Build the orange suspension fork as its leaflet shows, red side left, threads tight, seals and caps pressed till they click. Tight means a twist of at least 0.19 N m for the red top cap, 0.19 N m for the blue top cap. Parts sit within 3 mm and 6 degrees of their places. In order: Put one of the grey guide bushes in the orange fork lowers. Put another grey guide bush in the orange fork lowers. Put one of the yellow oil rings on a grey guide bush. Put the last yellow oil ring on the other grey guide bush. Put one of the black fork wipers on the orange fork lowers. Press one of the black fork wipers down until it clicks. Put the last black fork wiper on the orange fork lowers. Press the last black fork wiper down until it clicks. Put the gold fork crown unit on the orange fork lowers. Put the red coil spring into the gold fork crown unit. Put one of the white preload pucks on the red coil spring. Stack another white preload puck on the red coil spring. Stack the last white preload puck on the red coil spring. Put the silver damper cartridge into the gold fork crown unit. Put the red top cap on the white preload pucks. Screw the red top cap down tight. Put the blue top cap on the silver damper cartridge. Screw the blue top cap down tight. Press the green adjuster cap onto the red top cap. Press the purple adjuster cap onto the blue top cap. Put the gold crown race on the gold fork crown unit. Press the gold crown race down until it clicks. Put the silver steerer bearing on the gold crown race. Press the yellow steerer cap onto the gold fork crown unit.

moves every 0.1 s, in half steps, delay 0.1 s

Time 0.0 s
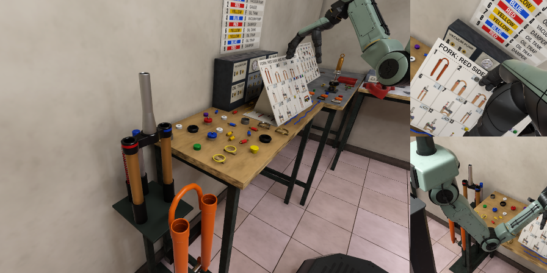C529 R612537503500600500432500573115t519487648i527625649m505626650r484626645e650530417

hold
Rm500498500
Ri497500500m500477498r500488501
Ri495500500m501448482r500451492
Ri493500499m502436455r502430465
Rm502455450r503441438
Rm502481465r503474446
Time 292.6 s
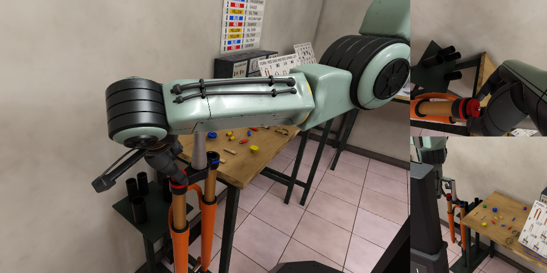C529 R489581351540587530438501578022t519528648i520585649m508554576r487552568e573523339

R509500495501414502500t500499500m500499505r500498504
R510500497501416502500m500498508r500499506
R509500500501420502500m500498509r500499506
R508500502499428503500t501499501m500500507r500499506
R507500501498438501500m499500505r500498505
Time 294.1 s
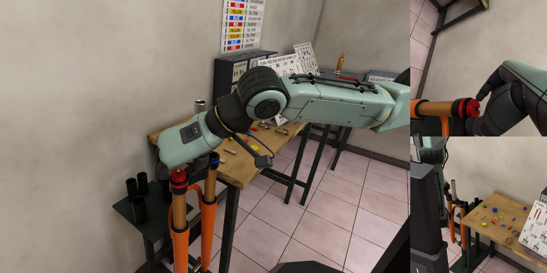C529 R490581351485587548405500469020t520529649i520583651m508552590r487548580e611531352

R497500499500516500500t502524493i504476492m500499496r500500496
R497500499500530500500t502527492i504472491
R496500497500548500500t504530491i505470490m500500496r500500497
R493500499500556500500t505530490i505470489m500500496r500500497
R494500501500562500500t505526492i504474491m500500496r500500497
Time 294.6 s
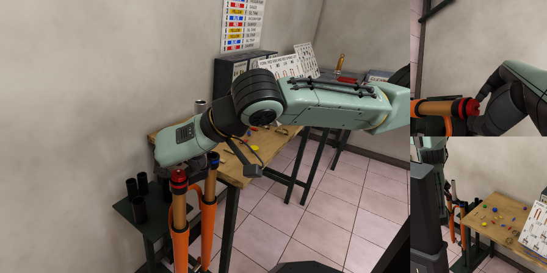C529 R490581351499587550400500498016t518532648i521581650m508552584r487549575e602530349

R494500501500572500500m500500496r500501497
R492502502502582499500t505524493i503476493m500500496r500501497
R491502505502586499500t504522493i503478493m500500496r500501497
R492502507502586499500t504520494i502480494m500501497r500501497
R494500506499584498500t505519495i502481495
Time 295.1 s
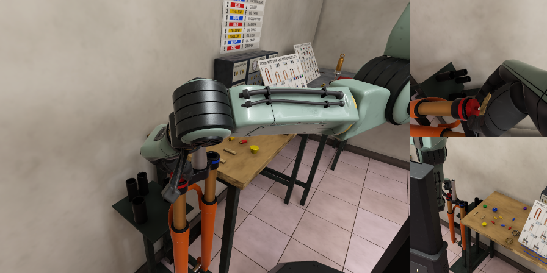C529 R489581351532587537425500566016t518532648i521581650m508552578r487550570e574523340

R495500507499580498500m500502499r500501498
R497500506499576498500t505520495i503480494m500501499r500502499
R498500508500572500500m500501499
R499502507500568500500
R500502504499552498500t504518495i503482495
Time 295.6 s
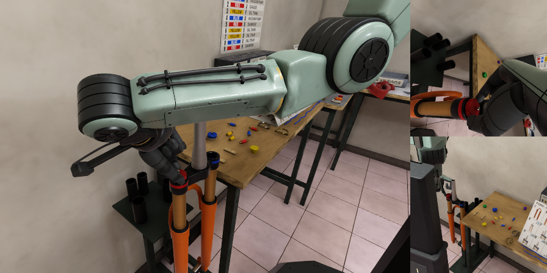C529 R489581352549587506489499599017t519532648i520581650m508554576r487552568e547508338

R499500503499526498500
hold
Rt505520495i503480494
hold
R500502500500496500500t502510498i501490498
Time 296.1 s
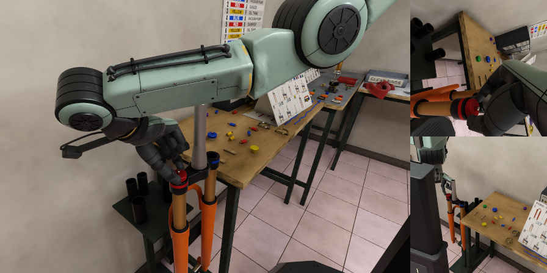C529 R489580352550587497507500600016t519532648i520581650m508554576r487552568e543504339

R499504498500494500500t499500500i501500500
R501504497500478500500t499499500i500501500
R502504495498452501500t499499500i500501500
R503504494500436500500t500499500
R505502493500428500500t500499500i500501500
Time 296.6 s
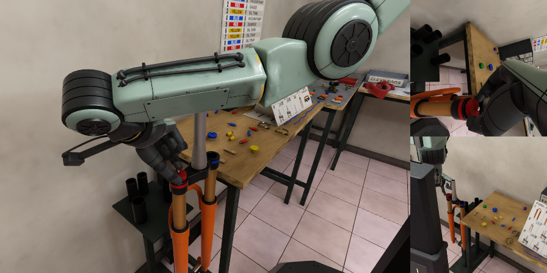C529 R489581352549587509482500598020t519530648i520584650m508554576r487552568e554513337

R505502493500424500500t500498500i500501500
R506502494500422500500
R506502494500418500500
R509500495501414502500t500499500m500499503r500499502
R510500497501414502500m500498508r500497507
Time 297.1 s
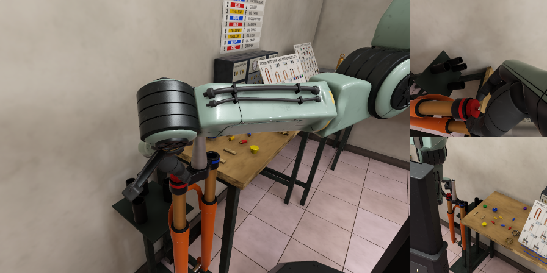C529 R489581351531586540420501560022t519528648i520585650m508554576r487552568e583526342

R511500499499418503500i500501500m500499508r500497507
R509500500498424501500t501499500m500500507r500499506
R507500501501434502500m500500503r500499505
R505500502499444503500m500500503
R505500502498448501500m500500503r500499503
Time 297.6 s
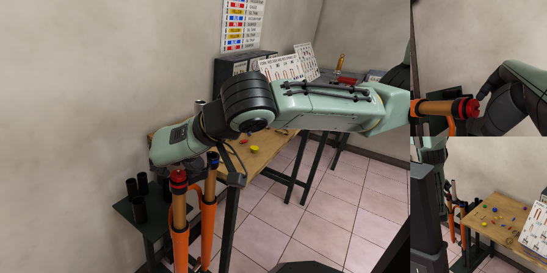C529 R490581351497586550400501494023t520527648i520586650m508552585r487549577e606531351

R505500502500454500500
R504500503501474502500m500500503
hold
R500500500
hold
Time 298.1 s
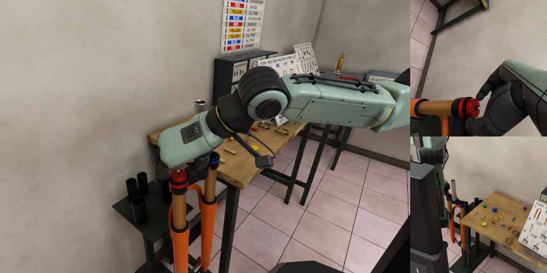C529 R490581351484586548405500468023t520527648i520586650m508552590r487548579e611531352

Rt500501500i500497500
R500500500498502501500t500504500i500495500
R500500500498506501500i500495500
R500500500500514500500t500504500i500496500
R497500499502524499500t500506499i501491498m500500499
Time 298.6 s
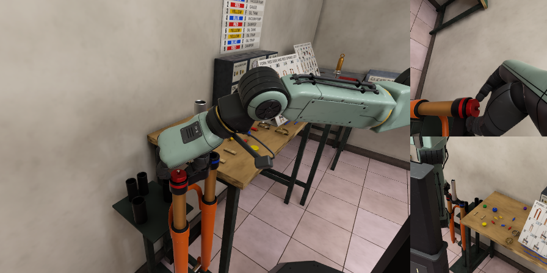C529 R490581351485587547405499470019t520529648i520583650m508552590r487548579e611531352

R495500498501540497500t502518495i503479494m500500497r500501497
R493500499500554500500t503529491i505469489m500499496r500500496
R494500501500560500500i505471490m500500496
R494500501500568500500t504530491i505470490m500500496r500500497
R494500501502578499500t504528491i505471490m500500496r500500497
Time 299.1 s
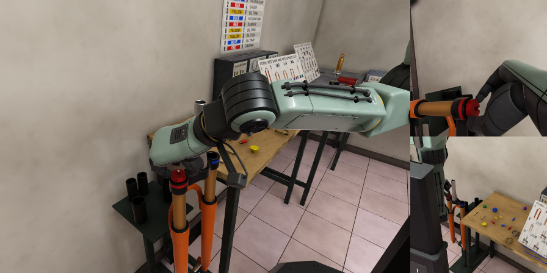C529 R490581351509587549402500517016t519531648i520581650m508552585r487548576e595529347

R492502502502584499500t504527492i505472491m500500496r500500497
R491502505500586500500t504523493i504475492m500500496r500501497
R495502507499584498500t506516496i502481494m500500496r500501497
R498506505499582498500t505507498i501487496r500501497
R498506505499578498500t504503499i501492498m500501497r500501497
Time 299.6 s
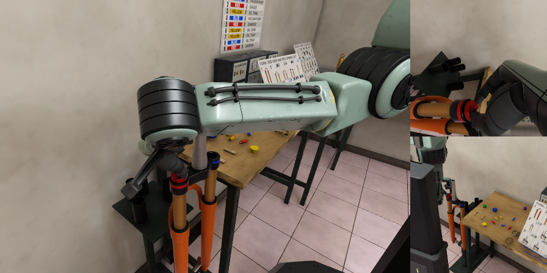C529 R489580352541587528444499583006t516539646i521576649m508552579r487549571e564519338

R500506504499572498500t504501500i501495499
R500506504499570498500t503499501i500497500m500502499r500502499
R499506503497562499500t503497501i500498500m500501501r500501500
R500506500497536499500m500500502r500500501
hold
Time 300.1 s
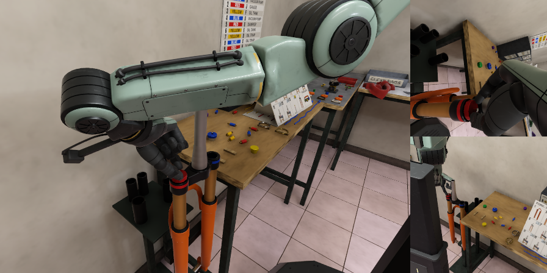C529 R489580352550587498505499600008t516538646i521578650m508554577r487551568e543504339

Rt503496501i500498499m500500502r500499502
Rt503495502i500499500m500500502r500499502
Ri500499500m500500502r500500502
R501508497497496499500t503493502i500501500m500499503r500499504
R502508495497486499500t502491501i499505500m500498505r500499506
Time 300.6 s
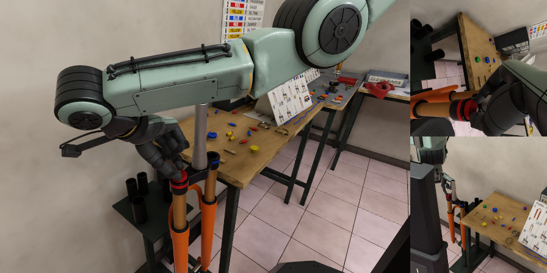C529 R489580352550587497507499600009t517538647i520579650m509553580r487550571e543504339

R502508492498462501500t502489502i499507501m499500504r500499508
R502508492498438501500t502490502m499500503
R504504491500428500500t501495501i499504500m500500503
R505502493500426500500t501499500i500501500m500500503
R506504494498422501500m500500503
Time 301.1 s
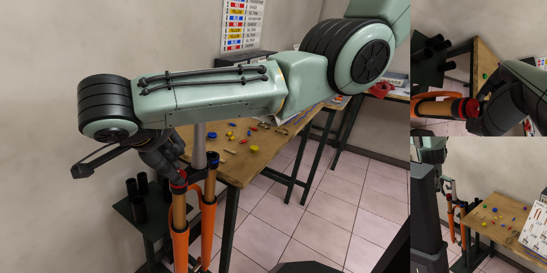C529 R489580351546586520461500592024t519526649i519586650m508552586r487549580e562518337

R506504494498418501500i500499500m500500503
R506502494500414500500m500501502
R509500495500414500500
R510500497499416503500
R509502500499420503500
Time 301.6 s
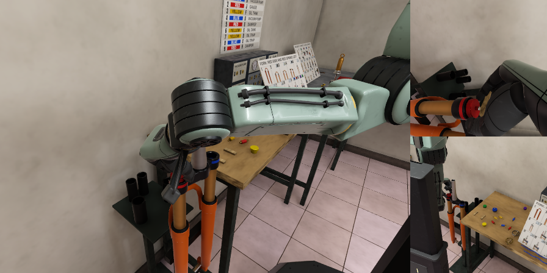C529 R490581351523586545411501545024t520527649i520586650m508552589r487549580e586527343

R507500501500428500500
R504500500498438501500
R504500500499446503500
R505500502499448503500
R504498503499464503500
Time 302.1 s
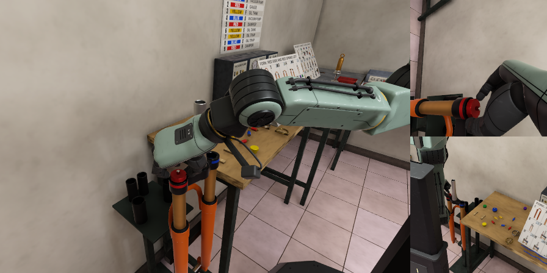C529 R490581351490586549402501479024t520527649i520586650m508553589r487549580e610531352

hold
hold
hold
hold
R500500500500502500500t500501500i500498500
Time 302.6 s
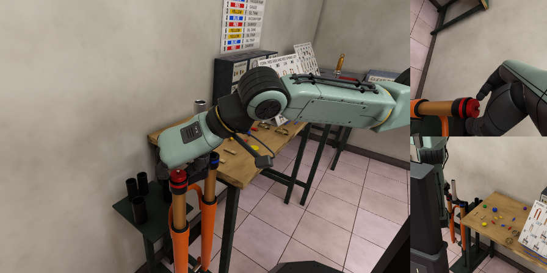C529 R490581351484586548405500468024t520527649i520586650m508553589r487549580e611531352

R500502500500504500500t500504500i501494500
R499500498500512500500t500505500
R497500499500522500500t500501500i500498500
R496502500500538500500t500509498i501489497m500500499r500500498
R496500500500552500500t502519495i503479494m500500496r500500496
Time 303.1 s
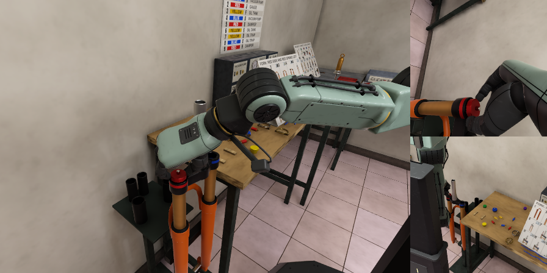C529 R490581351489587549403500478020t519529649i520583651m508553589r487549580e609531352

R495498498500556500500t503528491i504472490
R493498499500566500500t503529491i504471490m500500496r500500496
R491498500502576499500m500500496r500500497
R490498503501582497500m500500496r500500497
R491498505499584498500t504526492i505473491m500500496r500500497
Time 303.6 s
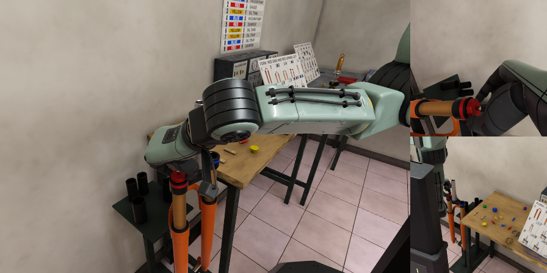C529 R490581351522587545410500544017t519531648i520581650m508553583r487549574e584527343

R492498507500584500500t504525492i504475492m500500496r500501497
R494498506502580499500t504523493i504477493r500501497
R494498506501578497500t504522494i503478494m500500497r500501497
R497498506499574498500t503521494m500501497
R497498506498570501500r500501498
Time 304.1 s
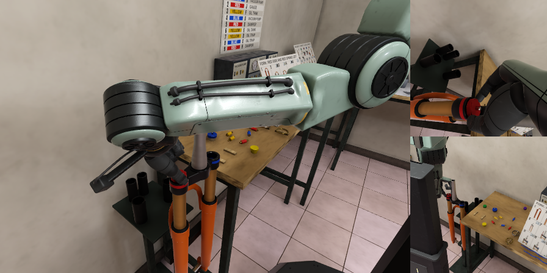C529 R489581352547587517467500594017t519531648i521581650m508553577r487550569e555513337

R498498508500568500500t503519495i503480494r499502499
R498498505499546498500t503518495i502481494
Rt503517496i502481495
hold
Rt503520495i503479494
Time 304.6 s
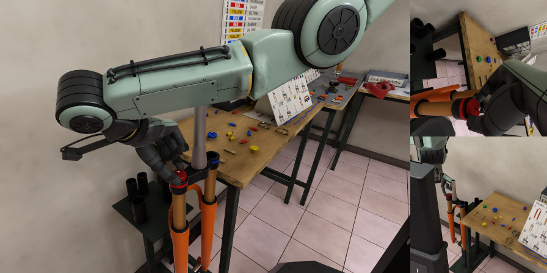C529 R489581352550587497507500600017t519531648i520581650m508554576r486552568e543504339

Rt503519495i503480494
Ri503481495
Rt503518495i503482495
R497500499
hold
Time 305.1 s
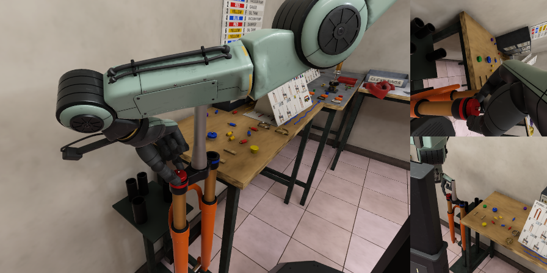C529 R489581352550587497506500600017t519531648i520581650m508554576r486552568e543504339

Rt504519495i503480494
hold
hold
R499498498500496500500t502512497i502488497
R499496498500488500500t500502500i500498500
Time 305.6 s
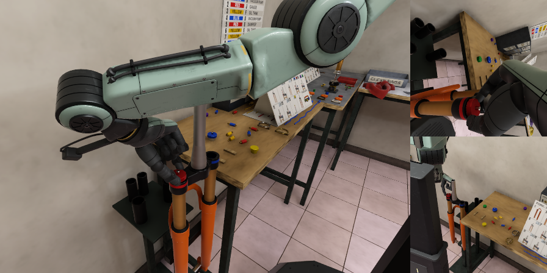C529 R489581352550586497506500600017t520531648i520581650m508554576r486552568e542504339

R499498494500466500500t500499500i500501500
R501498493500444500500t499499500
R504500491500432500500t499499500
R505502493500426500500t500499500i500501500
R506502494501424502500t500497500i500502500
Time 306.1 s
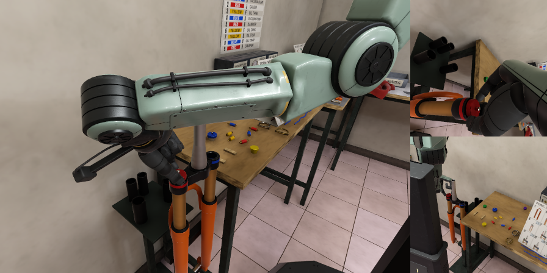C529 R488581351547586519461501592020t519530648i520584650m508554576r486552568e556514337

R509502495501422502500
R511504494500416500500m500499502r500499502
R512502496500414500500m500499507r500498506
R511502499500418500500i499500500m500498509r500499506
R509502500498422501500m500499509r500499506
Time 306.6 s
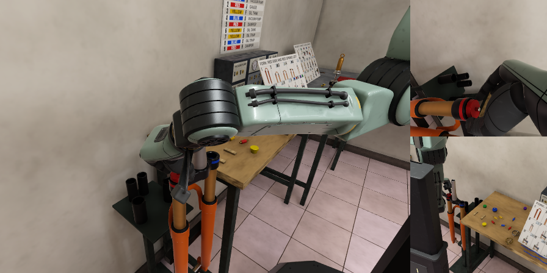C529 R489581351517586548405501531023t519527648i520586650m508552582r486550573e591529345

R508502502499430503500m500500506r501499505
R508502502499440503500m500500503r501498505
R507502501498446501500m500501502
R505502502498450501500m499501502
R504502503498466501500r500500501
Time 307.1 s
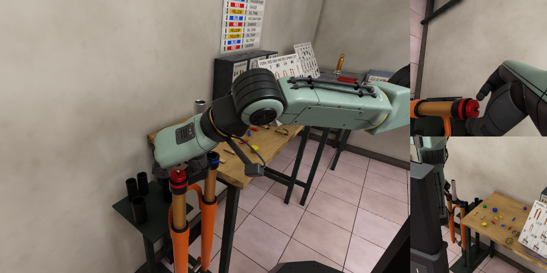C529 R490581351490586549402500479023t519527648i519586650m508552588r487548579e607531351

R504500503500486500500
R501500502500496500500
R500502500
Ri500498500
R500502500500502500500t500503501i501494500
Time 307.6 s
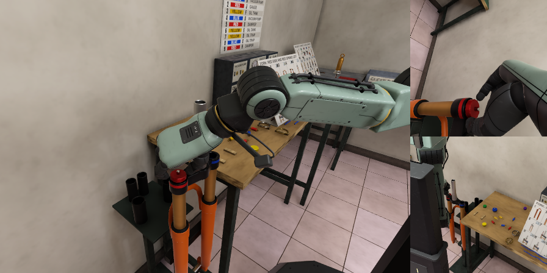C529 R490581351484587547405500468023t519527648i519586650m508553589r487549580e611531352

R500500500500504500500t500504501
R499500498500510500500t500505500
R497500499500518500500t501508498i501492498r500500499
R497500499500532500500t502518495i502481495m500500496r500500496
R495500498500548500500t503522494i503478493
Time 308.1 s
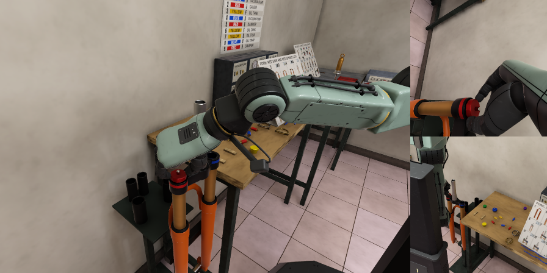C529 R490581351491587549401500483018t519530649i520581650m508553588r487549578e608531351

R493500499500558500500t503520495i503479494m501500496r500500496
R493500499500564500500t503520495i503479494m501500496r500500497
R491500500500574500500m500500496r500500497
R490500503502580499500i503480495m500500496r500500497
R490500503501584497500t504519495i503481495m500500496r500501497
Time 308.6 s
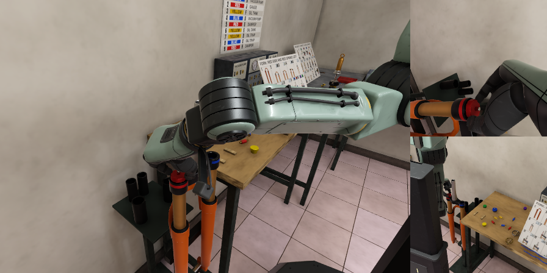C529 R489581351523587544411499546017t518531649i520580650m508553581r487549573e586527343

R493500504499584498500t504517496i503483496m500500496r500501497
R494500506500582500500t504514497i502485496m500500497r500501497
R494500506501580497500t504513497i502487497m500501497r500501497
R497500506499576498500t503511498i501488497
R497500506499572498500i501489497r499502499
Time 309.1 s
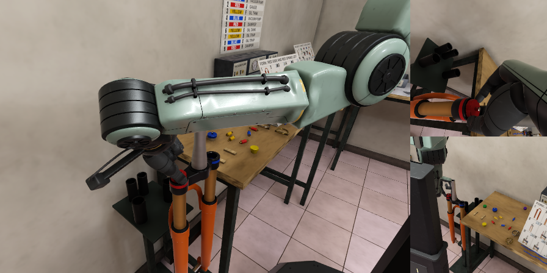C529 R489581352547587516469500595018t518530649i520581650m508554576r487550568e557514337

R497500506499570498500t503510498
R498500505499554498500
R501500502499526498500t504511498i502487497
Rt505514497i502485496
R501500497t506515496i503484496
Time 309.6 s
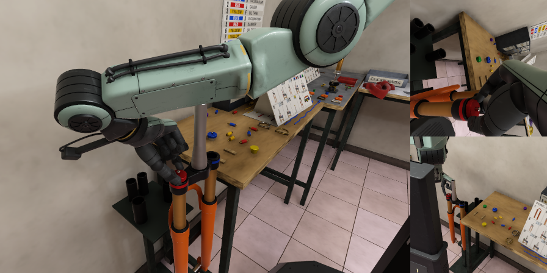C529 R489581352550586497507499600018t517531648i520581650m508554576r486552568e542504338

Ri502484496
hold
R499502498498498501500t503507499i501491498
R501502497498494501500t500499500i501500500
R503502496500478500500t499498500i500501500
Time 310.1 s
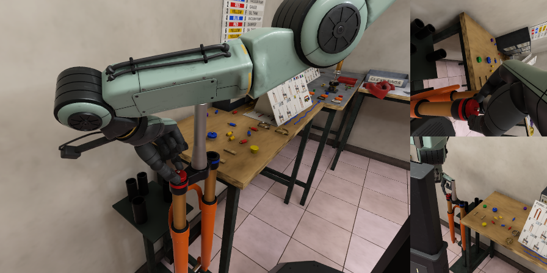C529 R489580352550587497506500600016t518533648i520581650m508554576r486552568e543504339

R501502493500452500500t500498500
R502502492500436500500t500498501i500501500
R505502493500430500500t500498501
R505502493500424500500t500497500i500502499
R506502494500420500500i500502500
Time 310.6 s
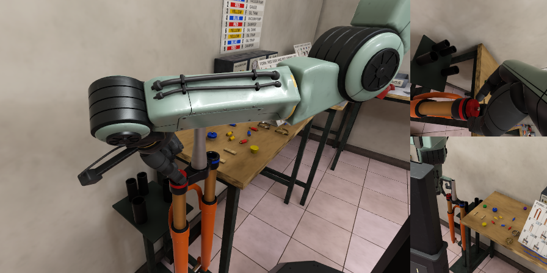C529 R489581351543587525449500586021t517529649i520584650m508554576r486552568e564519338

R509502495500418500500
R509502495500414500500t501499500m500499504r500498503
R510500497501414502500m500499507r501497507
R511500499499420503500t501499501i499500500m500500507r501497508
R509502500498424501500t501499501m500500507r500499507
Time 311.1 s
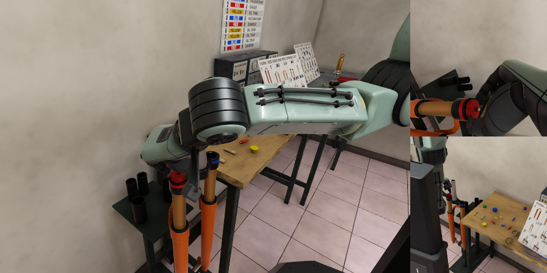C529 R489581351516586548405501532023t518527648i520586650m508553581r486549573e588528344

R507500501500434500500t501500500m500500506r500500505
R506500503501444502500m500500503r500500503
R505502502498446501500m499500503
R505500502498454501500r500500501
R504498503499474503500
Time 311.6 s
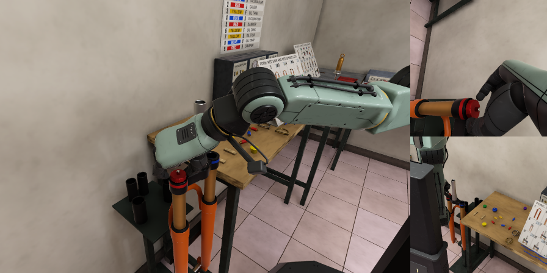C529 R490581351486587548404501471023t519527648i519586650m508552588r487549579e610531352

Rm500500501
hold
hold
hold
hold
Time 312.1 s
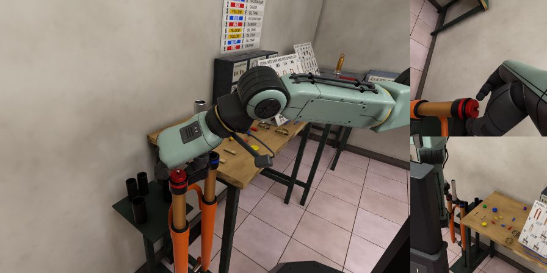C529 R490581351484587547405500468023t519527648i519586650m508552589r487549580e611531352

R503500501
hold
hold
R500502500500502500500i500498500
R500502500500506500500t501504500i501495500
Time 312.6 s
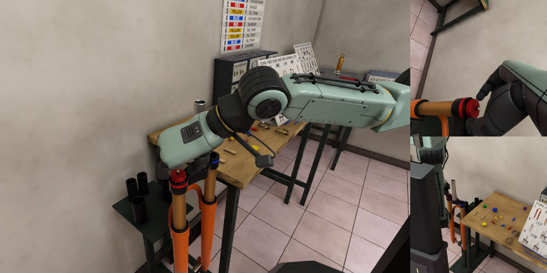C529 R490581351484587547405500469023t519527648i519586650m508552589r487549580e611531352

R498502501500512500500i501494500
R497500499500522500500t500504500
R497500499499538498500t500504499i500493498
R495500498500552500500t501516496i502482495m500500497r500500497
R493500499502558499500t503527492i504471491m500500496
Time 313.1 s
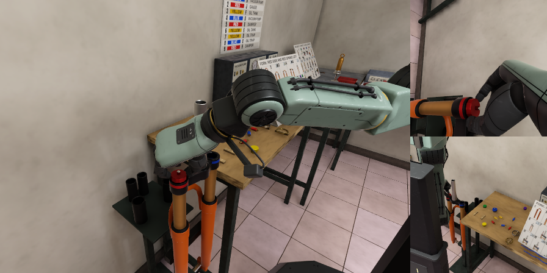C529 R490581351496587549400500492018t519530648i520582650m508552589r487549580e607531351

R496498500502542499500t505531490i505470489r500500496
Rt507531490i505470489m500500496r500500497
R504500503500504500500t510528492i505473491m500500496r500500497
Rt506519494i503480494m500500496r500500497
Rt504513496i502489497m500500496r500501497
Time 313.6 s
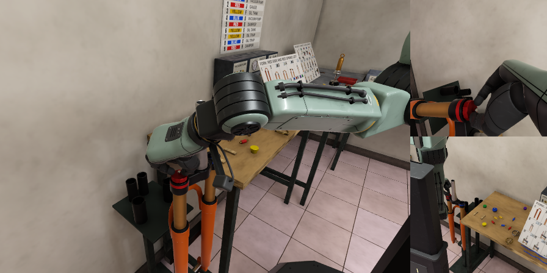C529 R489580351507587549401499516004t517539647i522571648m508552582r487549573e597530348

Rt503508498i500493498m500500496r500501497
R504510500501498497500t504506498i501496499m500500499r500500499
R504510500501496497500t503499500i499503501m500500503r500499503
R504510500498494496500t502491501i498511502m500500505r500499507
R504512500498494496500t502488502i498514502m500500504r500499507
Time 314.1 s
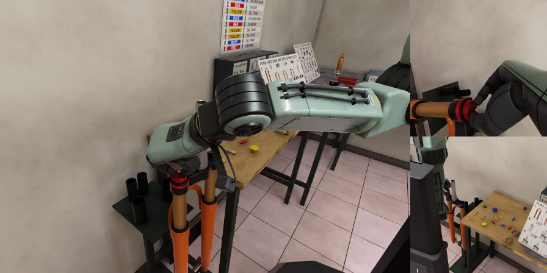C529 R490580351506587550401499514006t518537647i521573648m508552582r487549575e598530348

R503514501t502487502i498515502m500498505r500500505
Rt501493501i498514502m500499505
Rt500498500i498513502
Rt500501500i500503500m500501502
R500498500500498500500i501497500m500501502
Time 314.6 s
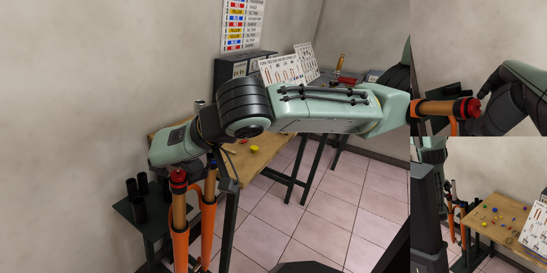C529 R490582351507587550401500513026t520526649i519591650m508551588r487549579e599530348

Ri501495500
Ri500496500
Rt500504500i500497500
R497502499t500505500i500495500
Ri501493500
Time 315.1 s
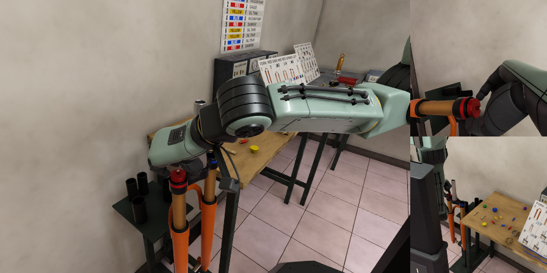C529 R490582351506587550401500512020t520529649i520585651m508552589r487549579e599530348

Rt500499500i501493500
R498500501500510500500t500506498i501492498
R496500502500526500500t501520495i502481494m500500497r500500497
R496500502500536500500t503532490i504472490m500500496r500500496
R496500500500540500500t504534489i505469489
